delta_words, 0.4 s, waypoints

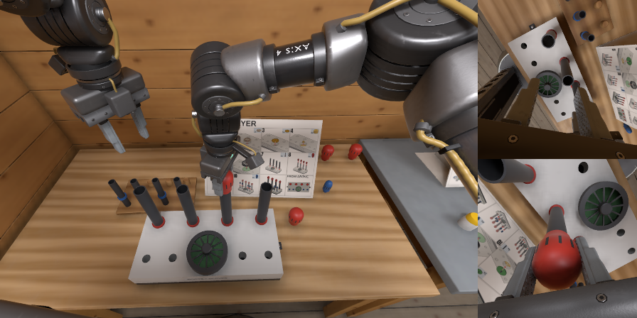R -38 422 317, -1 100 0, -37 -1 -93, 46. L -214 272 313, -1 100 1, 61 0 79, 44. Base. Camera 696, 0 73 69, 100 0 0

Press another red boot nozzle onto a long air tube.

R left 1 tipright 1 open 14 L right 0 tipright 1 B500500500
